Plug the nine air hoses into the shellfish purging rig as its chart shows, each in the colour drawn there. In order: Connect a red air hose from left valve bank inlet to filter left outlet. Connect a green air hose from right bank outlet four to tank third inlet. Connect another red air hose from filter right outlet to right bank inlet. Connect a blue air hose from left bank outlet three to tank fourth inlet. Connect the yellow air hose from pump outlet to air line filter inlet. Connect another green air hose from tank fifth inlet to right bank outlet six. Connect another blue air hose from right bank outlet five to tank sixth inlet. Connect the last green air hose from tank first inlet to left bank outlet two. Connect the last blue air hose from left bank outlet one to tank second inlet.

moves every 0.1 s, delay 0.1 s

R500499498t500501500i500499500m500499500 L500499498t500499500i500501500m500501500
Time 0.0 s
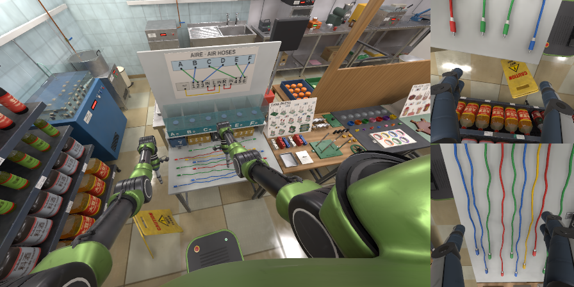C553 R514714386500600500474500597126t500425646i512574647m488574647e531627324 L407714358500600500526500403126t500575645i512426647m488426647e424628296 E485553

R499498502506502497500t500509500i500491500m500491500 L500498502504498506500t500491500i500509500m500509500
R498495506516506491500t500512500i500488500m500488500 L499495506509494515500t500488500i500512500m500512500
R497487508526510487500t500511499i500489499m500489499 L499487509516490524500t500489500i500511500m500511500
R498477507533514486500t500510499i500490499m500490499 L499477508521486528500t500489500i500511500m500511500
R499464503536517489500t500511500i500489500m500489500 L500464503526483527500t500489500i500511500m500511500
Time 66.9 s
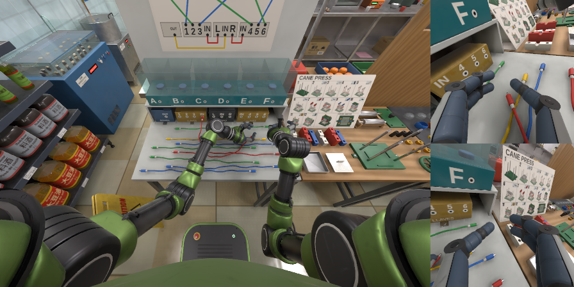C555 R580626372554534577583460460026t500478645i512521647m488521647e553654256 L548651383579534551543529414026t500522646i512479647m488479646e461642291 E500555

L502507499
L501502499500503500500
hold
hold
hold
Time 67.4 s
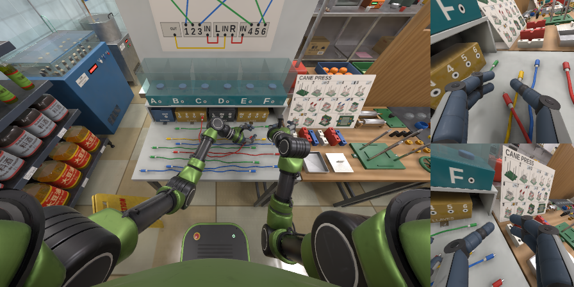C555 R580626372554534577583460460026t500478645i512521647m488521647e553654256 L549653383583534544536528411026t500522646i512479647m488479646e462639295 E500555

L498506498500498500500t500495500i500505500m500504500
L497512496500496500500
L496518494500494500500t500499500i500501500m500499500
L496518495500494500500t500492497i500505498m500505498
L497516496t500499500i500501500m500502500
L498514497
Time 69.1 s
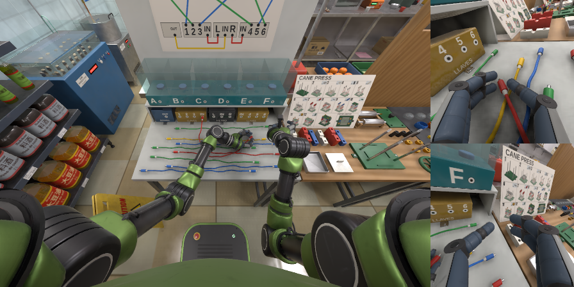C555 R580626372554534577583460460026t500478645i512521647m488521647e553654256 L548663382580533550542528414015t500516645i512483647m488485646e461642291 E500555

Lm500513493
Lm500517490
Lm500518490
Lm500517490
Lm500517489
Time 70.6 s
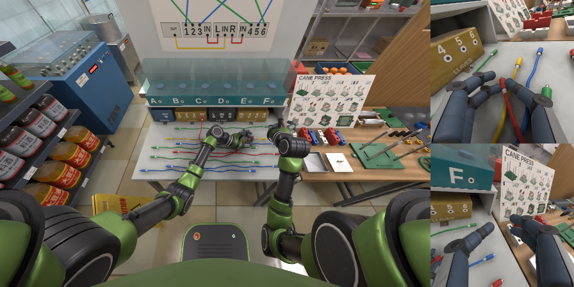C555 R580626372554534577583460460026t500478645i512521647m488521647e553654256 L548663382580533550542528414009t500513646i512480647m488493644e461642291 E500555

hold
hold
L498497500
L498491501
L495487505
L492486509
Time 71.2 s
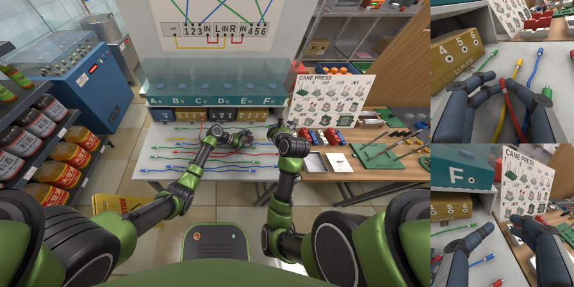C555 R580626372554535577583460460026t500478645i512521647m488521647e553654256 L548662382580534550542528414009t500513646i512480647m488493644e461642290 E500555

L490493511
L491502510
L493510506
L496513503
L498509501
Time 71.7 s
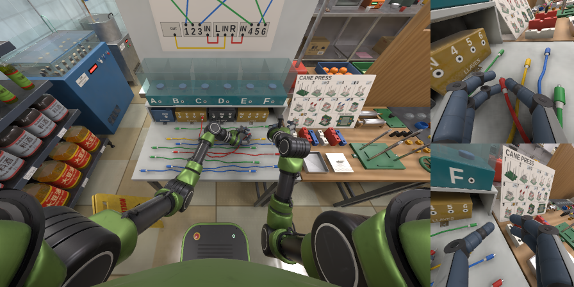C555 R580626372554534577583460460026t500478645i512521647m488521647e553654256 L545662386580534550542528414009t500513646i512480647m488493644e460640293 E500555

L499505500
L499501499
hold
hold
L499501499501502501500t500504500i500503500m500494502
L499501499503505502500t500506499m500488503
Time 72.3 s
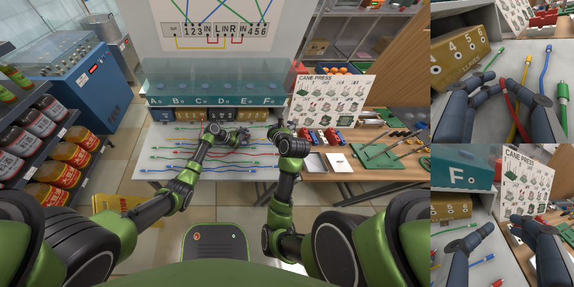C555 R580626372554534577583460460026t500478645i512521647m488521647e553654256 L545663386580534550542528414009t500513646i512480647m488493644e460640293 E500555

L499500500506509503500t500506499m500487503
L499501500507511504500t500506500m500491502
L498501499506510504500m500499500
L498503499504507503500m500502500
L498504498502504502500
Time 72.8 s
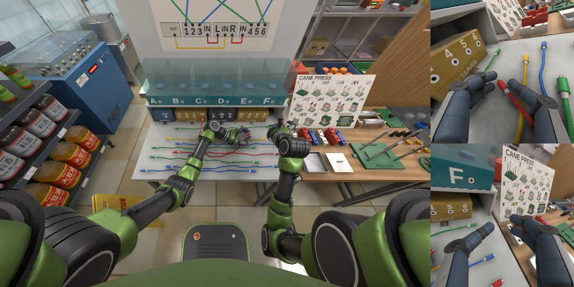C555 R580626372554534577583460460026t500478645i512521647m488521647e553654256 L545663386584533543531536412019t500518645i512483647m488481647e461638297 E500555

L498505499t500503501m500502500
L498507498
hold
L498507498
hold
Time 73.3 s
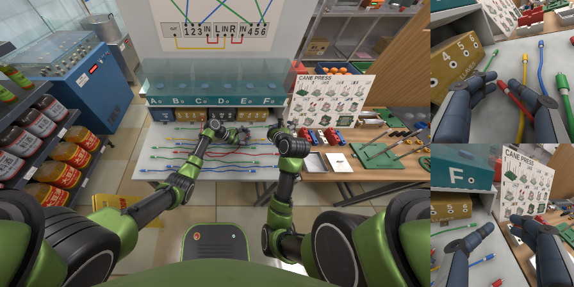C555 R580626372554534577583460460026t500478645i512521647m488521647e553654256 L545663387585534541528537412018t500518645i512483647m488483647e461637299 E500555

L498507499t500503501
hold
Lt500503502
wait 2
L498502499
L498498499501499501500t500502501
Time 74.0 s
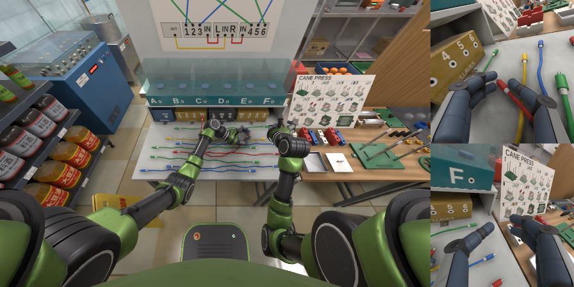C555 R580626372554534577583460460026t500478645i512521647m488521647e553654256 L545663387585534541528537411018t500518646i512483647m488483647e461637299 E500555

L499497499501494501500
L500498498501489501500
L501499497501485500500
L502500497501482500500t500500499
L502501497501484500500
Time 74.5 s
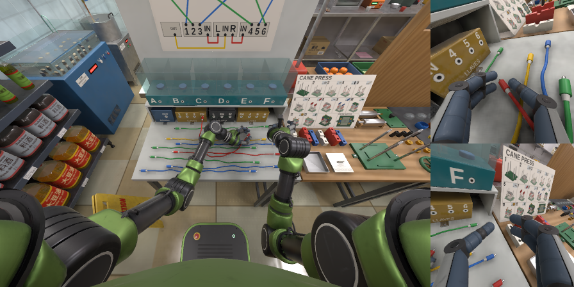C555 R580626372554534577583460460026t500478645i512521647m488521647e553654256 L545662386579535551538537415019t500519647i512483647m488483647e461640294 E500555

L501502498501488500500
L500505499t500501500
L500508499
L500508499
L500508499500499500500
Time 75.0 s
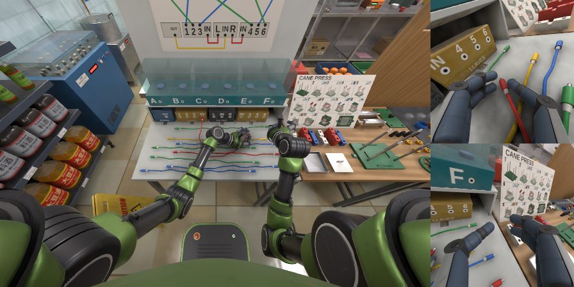C555 R580626372554534577583460460026t500478645i512521647m488521647e553654256 L545663386571534561549538421016t500517645i512483647m488483647e460643288 E500555

hold
Lt500503501
hold
Lt500491500i500497500m500509500
Lt500480493m500517493
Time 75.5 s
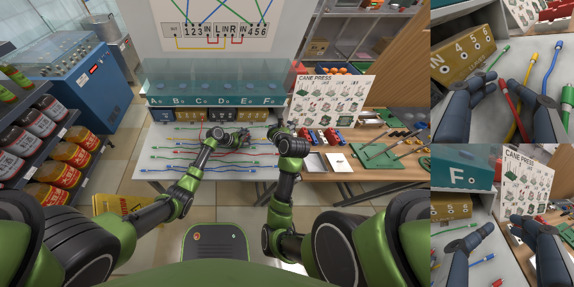C555 R580626372554534577583460460026t500478645i512521647m488521647e553654256 L545663387571535561550537421015t500516645i512483647m488484647e460643288 E500555

Lt500480493m500516493
Lt500477489m500519491
Lt500477486m500520491
Lt500476483
Lt500477482
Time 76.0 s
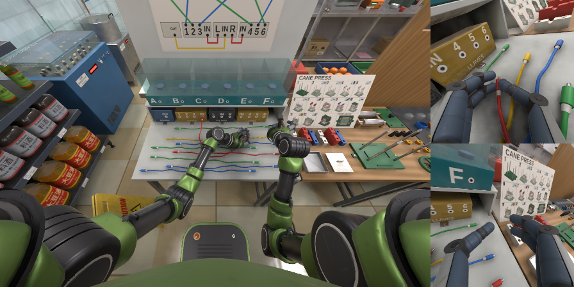C555 R580626372554534577583460460026t500478645i512521647m488521647e553654256 L545664386571535561550537421002t500501641i512481647m488483648e460643288 E500555

Lt500477481
hold
hold
hold
Lt500508508
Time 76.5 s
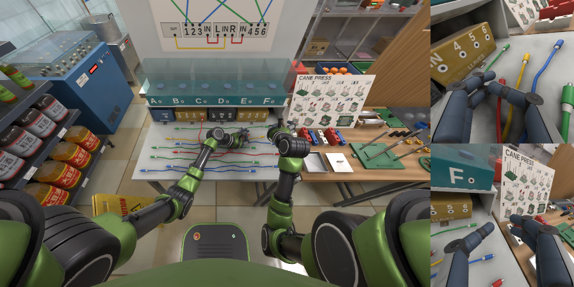C555 R580626372554534577583460460026t500478645i512521647m488521647e553654256 L545664387571535562550537422000t500483627i512480647m488489646e460643288 E500555

Lt500513512
L500504497
hold
Lm500510495
hold
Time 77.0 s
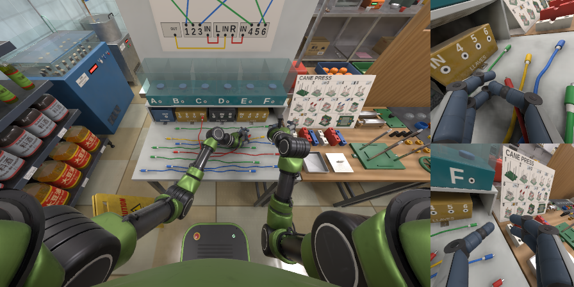C555 R580626372554534577583460460026t500478645i512521647m488521647e553654256 L545663387571534562550538422000t500488632i512480647m488494644e460643288 E500555

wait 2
L500499497
L499493498m500509496
L495489501m500508496
L491487506
L489493508
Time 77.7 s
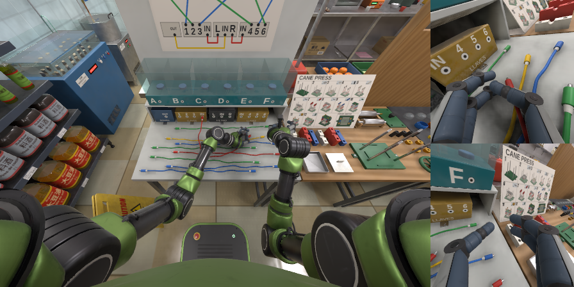C555 R580626372554534577583460460026t500478645i512521647m488521647e553654256 L545662386571535562550538422000t500489633i512480647m488497644e460643288 E500555

L489501509
L492508506
L495510504
L498508501
hold
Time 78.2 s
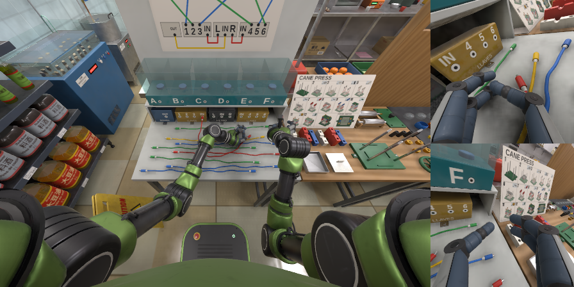C555 R580626372554534577583460460026t500478645i512521647m488521647e553654256 L541662390571534562550538422000t500489633i512480647m488497644e459643290 E500555

hold
hold
hold
hold
L499493499t500527512i500504500m500488503
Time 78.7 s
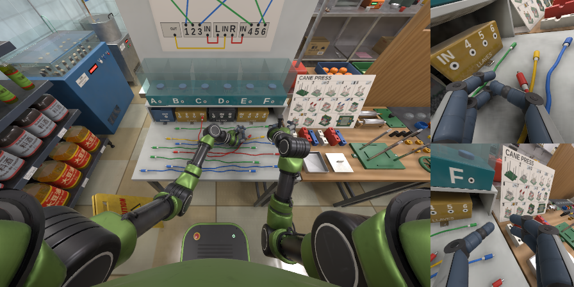C555 R580626372554534577583460460026t500478645i512521647m488521647e553654256 L541663390571535562550537422000t500489633i512480647m488497644e459642290 E500555

L498485499t500542514i500499500m500482503
R498498499 L493476499t500547512i500498500
R497497499 L486472499t500529504
R495497499 L473471498501495500500t500501499
R493497500 L463473498500490500500t500489499
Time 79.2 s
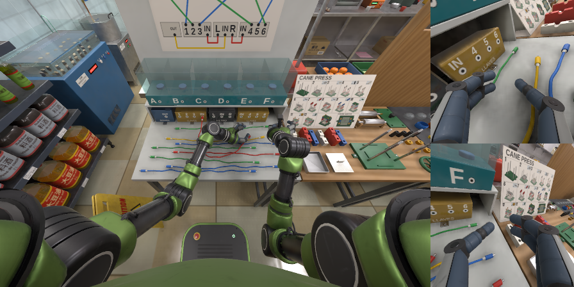C555 R579626372554534577583460460026t500478645i512521647m488521647e553654256 L539657390571535562550538422037t500534647i512480647m488481647e458643290 E500555

R491497501500501499500 L459477497500484500500t500488499
R490497502500502499500 L461480497499480499500
R489499503499503499500 L462483497499477499500
R487500504499503499500 L462483498500476499500
R486502504499503499500 L460483498500476500500
